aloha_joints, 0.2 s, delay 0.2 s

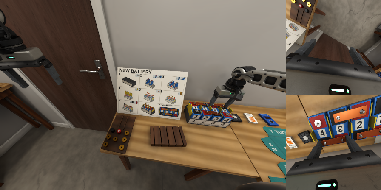R joints 87 75 -104 75 -87 74 -162, 420 -527 110, -1 0 -100, 32 95 -1, 75. L joints 106 53 -90 83 -82 103 -149, 490 320 322, 0 0 -100, 0 100 0, 110. Torso joints 456. Base. Camera 122 -14 535, 73 -13 -67, -17 -98 0
[1.842, 0.917, -1.575, 1.440, -1.433, 1.800, -2.602, 1.00, 1.522, 1.311, -1.819, 1.314, -1.511, 1.287, -2.819, 0.68, 0.456, 0.000, 0.000, 0.000]

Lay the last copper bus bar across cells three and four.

[1.842, 0.917, -1.575, 1.440, -1.433, 1.800, -2.602, 1.00, 1.517, 1.308, -1.820, 1.312, -1.510, 1.280, -2.819, 0.78, 0.456, 0.000, 0.000, 0.000]
